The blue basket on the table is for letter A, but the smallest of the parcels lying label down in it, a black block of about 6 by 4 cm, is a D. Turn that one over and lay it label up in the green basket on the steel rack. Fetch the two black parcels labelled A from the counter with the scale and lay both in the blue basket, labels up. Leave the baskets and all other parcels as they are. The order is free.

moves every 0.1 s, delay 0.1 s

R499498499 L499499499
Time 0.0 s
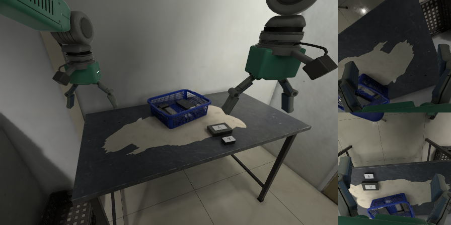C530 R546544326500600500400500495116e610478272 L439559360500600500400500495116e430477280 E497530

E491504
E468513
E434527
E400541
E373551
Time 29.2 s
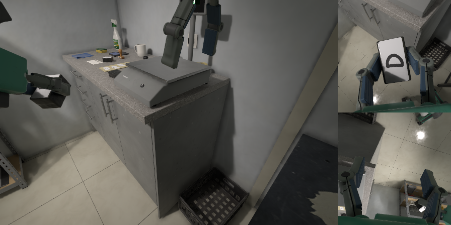C534 R508517317489599509432500427090e593490308 L439535324506558581600496496039e369479233 E488533

L500498499502501503500
hold
hold
hold
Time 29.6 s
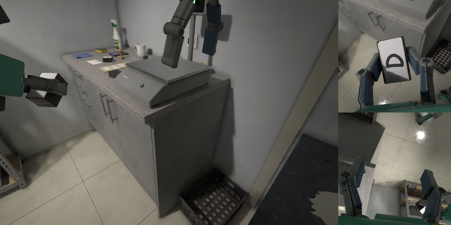C534 R508517317489599509432500427090e593490308 L438535324505556583600500494039e369480233 E488533

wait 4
B501502500
B503504501
B506507503
B510510504
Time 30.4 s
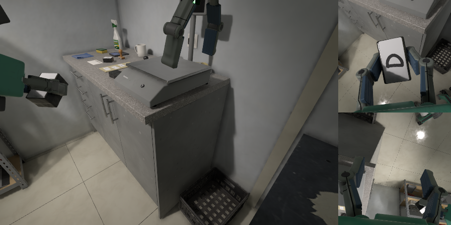C533 R508517318489599509432500427090e593490308 L438534324504556583600500494039e368480233 E488533

B514513505
B517516507
B520520509
B524523509
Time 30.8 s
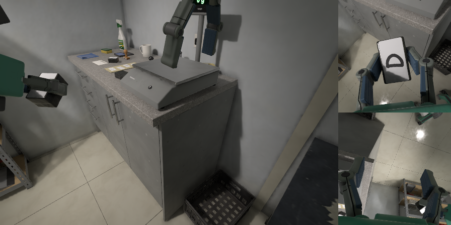C534 R507517318489599509432499427090e592490308 L438534324504556583600500494039e368480233 E488533

B527526510
B530529512
B533532513
B536535514
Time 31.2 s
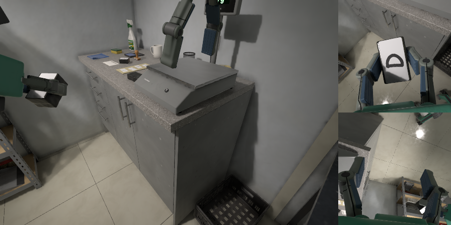C534 R507517318489599509432499427090e592490308 L438534324504556583600500494039e368480233 E488533

L499499499 B538538515
B540541517
B543543517
B545545518
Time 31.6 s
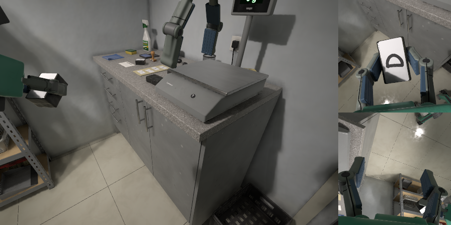C534 R507517317489599509432499427090e592490308 L438534324504556583600500494039e368480233 E488533

B547546519
B549548520
B551550520
B552552521
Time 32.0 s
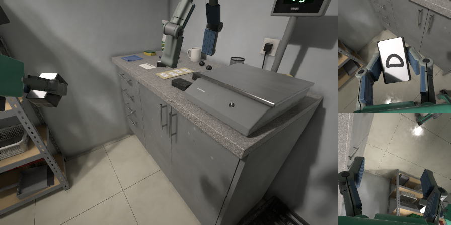C534 R507517317489599509432499427090e592490308 L438535324504556583600500494039e368480233 E488533

B553554522
B554555522
B555555522
B556555522
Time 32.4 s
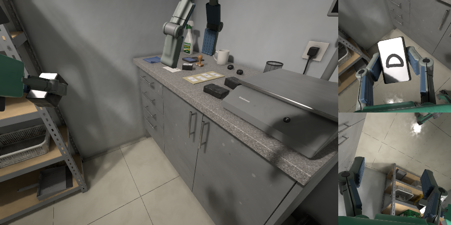C534 R507517317489599509432500427090e593490308 L438535324505556583600500494039e368480233 E488533

B556556522
B556556523
B556556523
B556556523
